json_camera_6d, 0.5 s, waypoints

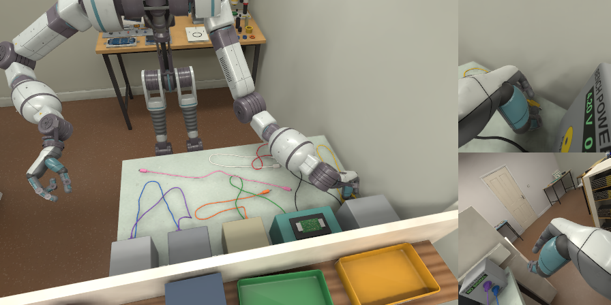R -564 134 884, 64 77 -5, -68 53 -50, 12, tips 22 35 153, 23 80 155, 8 55 93. L 515 184 1092, 45 78 44, -53 63 -56, 13, tips 24 -34 133, 26 -82 135, 8 -54 93. Base. Camera 943, 4 -65 -76
{"right": {"position": [-0.564, 0.134, 0.884], "rotation": [0.358, -0.351, -0.865, -0.683, 0.534, -0.499], "gripper": 0.012, "thumb": [0.022, 0.035, 0.153], "index": [0.023, 0.080, 0.155], "middle": [0.008, 0.055, 0.093]}, "left": {"position": [0.515, 0.184, 1.092], "rotation": [0.715, -0.019, -0.699, -0.534, 0.631, -0.563], "gripper": 0.013, "thumb": [0.024, -0.034, 0.133], "index": [0.026, -0.082, 0.135], "middle": [0.008, -0.054, 0.093]}, "base": [0.000, 0.000, 0.000]}

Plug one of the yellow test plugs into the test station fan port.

{"right": {"position": [-0.564, 0.134, 0.884], "rotation": [0.358, -0.351, -0.865, -0.683, 0.534, -0.499], "gripper": 0.012, "thumb": [0.022, 0.035, 0.154], "index": [0.023, 0.081, 0.155], "middle": [0.008, 0.055, 0.093]}, "left": {"position": [0.519, 0.197, 1.103], "rotation": [0.714, -0.017, -0.700, -0.537, 0.629, -0.562], "gripper": 0.013, "thumb": [0.025, -0.035, 0.132], "index": [0.026, -0.082, 0.135], "middle": [0.008, -0.054, 0.093]}, "base": [0.000, 0.000, 0.000]}
